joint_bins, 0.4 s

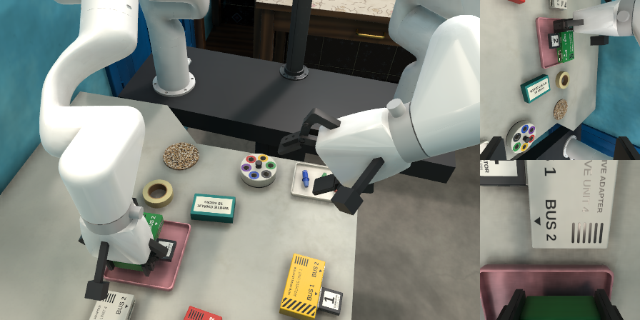R joints 15 41 3 78 -2 62 11, 673 -143 48, -1 0 -100, 12 -99 0, 59. L joints 42 0 -37 117 56 68 -19, 530 122 237, 3 -77 -63, 0 -63 78, 89. Camera 961 149 719, -64 -19 -75, -29 96 0

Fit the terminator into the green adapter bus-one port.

128 131 128 130 128 124 128 142 128 128 128 128 128 128 128 255
